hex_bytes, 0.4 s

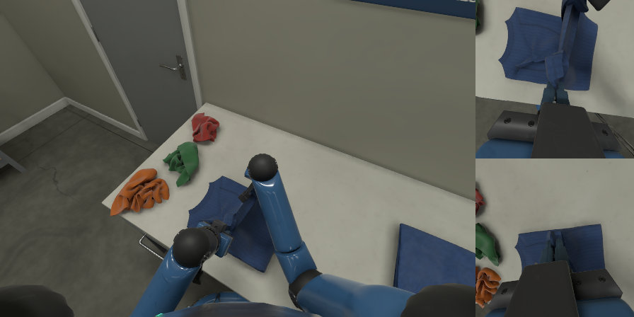R 81 647 409, 8 91 42, 89 13 -44, 8. L -42 648 212, 23 89 40, 87 0 -49, 7. Base. Head 0 52. Camera 1654, 0 79 62, 100 0 0

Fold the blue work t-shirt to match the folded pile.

7E57C484F7CF7D1804F3F7E77C78427CB7D4806EE0802804801800800
